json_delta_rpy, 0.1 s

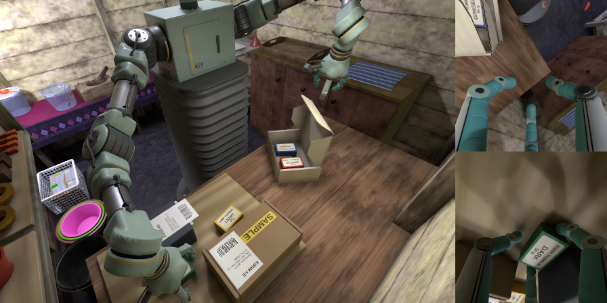R 583 -458 851, 0 12 -99, -100 2 1, 75, tips 0 -26 147, 47 27 147, -49 28 147. L 439 284 1036, -22 22 -95, -97 6 24, 57, tips 0 37 147, 31 -18 146, -32 -18 146. Base. Camera 809 -439 1435, -60 42 -68, 62 78 -6

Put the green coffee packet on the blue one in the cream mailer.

{"right": {"grip": 0.50, "thumb": {"thumb_x": 0.0, "thumb_y": 1.9, "thumb_z": 0.0}}}
